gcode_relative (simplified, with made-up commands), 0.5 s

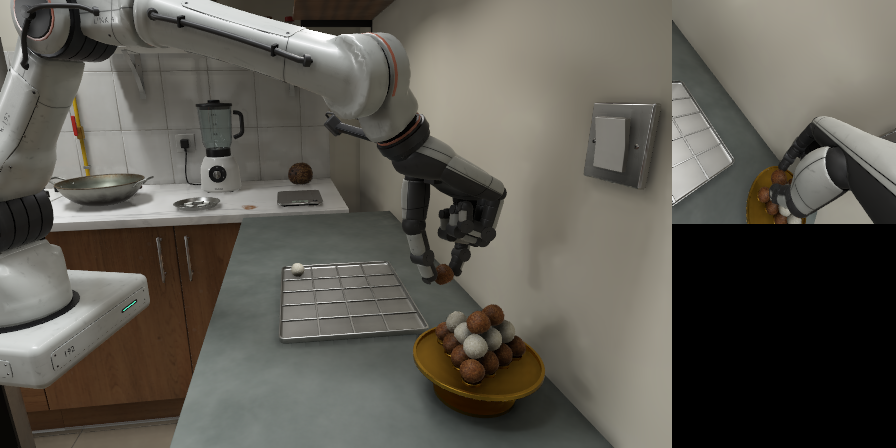R 783 -2 162, 4 -4 -100, 82 58 1, 12, tips 21 43 177, 22 89 178, 10 63 92, -14 60 82, -31 58 74. Base. Camera 727 -586 397, -16 94 -29, 99 16 -2

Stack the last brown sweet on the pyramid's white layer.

G91 G1 X23.4 Y-33.2 Z0.6 A-0.2 B-0.2 C2.2 S0.0
